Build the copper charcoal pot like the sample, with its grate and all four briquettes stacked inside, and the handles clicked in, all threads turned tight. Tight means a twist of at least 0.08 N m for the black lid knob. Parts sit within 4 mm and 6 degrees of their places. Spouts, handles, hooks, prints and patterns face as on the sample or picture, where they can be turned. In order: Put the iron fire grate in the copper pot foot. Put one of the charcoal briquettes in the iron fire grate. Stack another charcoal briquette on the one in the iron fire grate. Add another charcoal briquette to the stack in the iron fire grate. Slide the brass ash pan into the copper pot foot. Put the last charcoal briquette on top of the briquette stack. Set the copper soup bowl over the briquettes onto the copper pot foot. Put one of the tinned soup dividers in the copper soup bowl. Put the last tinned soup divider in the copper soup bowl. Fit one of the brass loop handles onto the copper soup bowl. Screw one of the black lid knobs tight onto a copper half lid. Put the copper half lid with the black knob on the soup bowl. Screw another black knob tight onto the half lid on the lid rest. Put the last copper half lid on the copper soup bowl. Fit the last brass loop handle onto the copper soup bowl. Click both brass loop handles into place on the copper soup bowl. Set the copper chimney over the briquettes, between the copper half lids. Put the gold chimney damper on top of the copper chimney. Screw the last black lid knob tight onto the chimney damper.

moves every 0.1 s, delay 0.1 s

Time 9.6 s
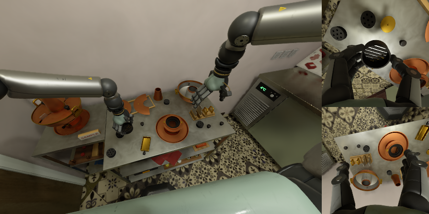C548 R562595346501600499402501482126t500425645i523574647m500574647r477574647e615502295 L449645337501600500556500583065t500543645i523467646m500460647r477467646e401535295 E490548

B493444514
B492440515
B492439516
B492442515
B494448513
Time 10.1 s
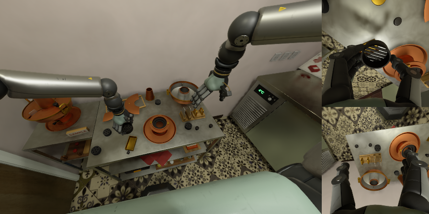C548 R562596346500600499402500482126t500425645i523574647m500574647r477574647e615502296 L448644337500600500556500583065t500543645i523467646m500460647r477467646e401535295 E490548

B495455511
B495464509
B497477506
B499489503
hold
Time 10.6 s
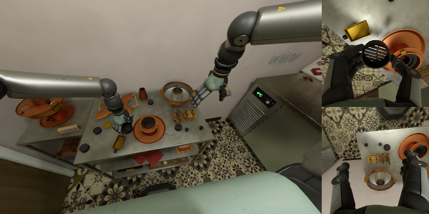C548 R561596346500600499402500482126t500425645i523574647m500574647r477574647e610502295 L447644337500600500556500583065t500543645i523467646m500461647r477467646e397536295 E490548

hold
hold
hold
hold
hold
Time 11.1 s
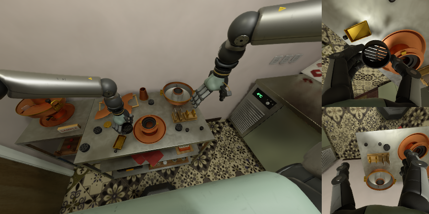C548 R562595346500600499402500482126t500425645i523574647m500574647r477574647e613502295 L449645337501600500556500583065t500543645i523467646m500460647r477467646e400535295 E490548

hold
hold
hold
L500489499
L504481501
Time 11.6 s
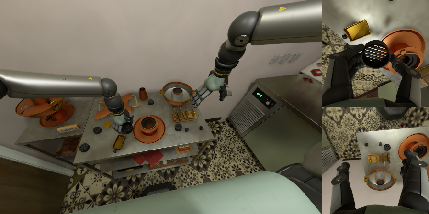C548 R562596346500600499402500482126t500425645i523574647m500574647r477574647e613502295 L448644337500600500556500583065t500543645i523467646m500460647r477467646e399535295 E490548

L518486508
L531499515
L539506520
L540508521
L540508521
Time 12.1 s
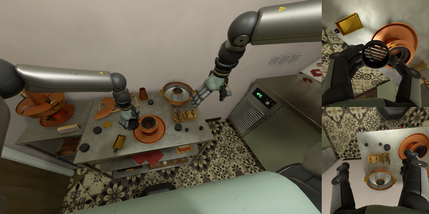C548 R562596346500600499402500482126t500425645i523574647m500574647r477574647e612502295 L460641343500600499556500583065t500543645i523467646m500461647r477467646e409535301 E490548

L537507519
L531506515
L524506512
L514508506
L505510502
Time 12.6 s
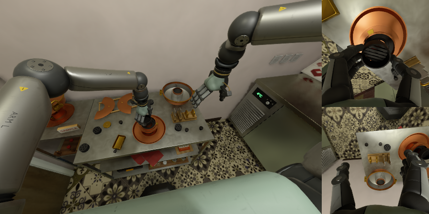C548 R562596346500600499402500482126t500425645i523574647m500574647r477574647e612502295 L478646353500600499556501583065t500543645i523467646m500461647r477467646e428541308 E490548

L500507500
hold
hold
hold
hold
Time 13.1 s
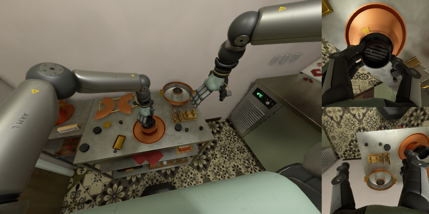C548 R562596346500600499402500482126t500425645i523574647m500574647r477574647e612502295 L480649354500600500556500583065t500543645i523467646m500461647r477467646e431544309 E490548

hold
hold
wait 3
L499501498
L499503498500500499500
L499504499
